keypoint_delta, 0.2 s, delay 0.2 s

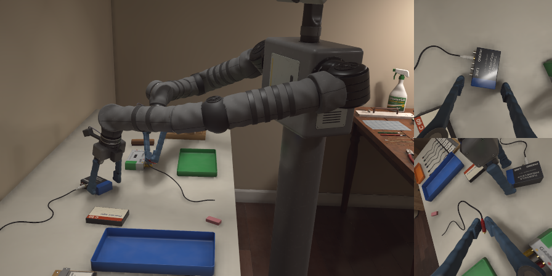R -175 560 1304, -5 80 -60, -82 31 48, 9. L -323 617 1222, -20 97 16, 61 -1 80, 92. Camera 652, 1 34 94, 100 -3 0

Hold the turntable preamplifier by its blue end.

R500500500493503504507497496 L499515499500501500500500500
